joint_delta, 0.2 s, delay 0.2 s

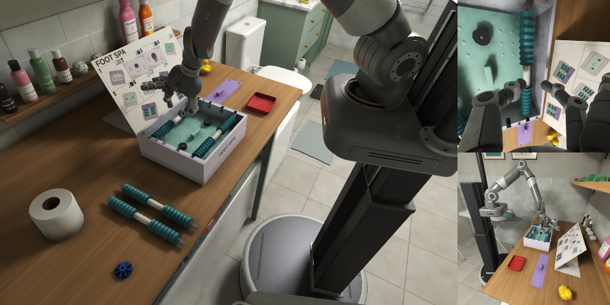R joints -22 46 -36 116 81 21 -69, 624 -107 141, 35 -12 -93, 88 -30 37, 28, tips 0 -27 176, 30 124 157, 0 25 178, -30 125 157. Torso joints 921. Base. Camera 317 683 731, 10 -71 -69, -98 -19 6

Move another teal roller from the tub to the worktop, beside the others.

R517521525493562487448501t500500500i500500500m500500500r500500500 B500500500
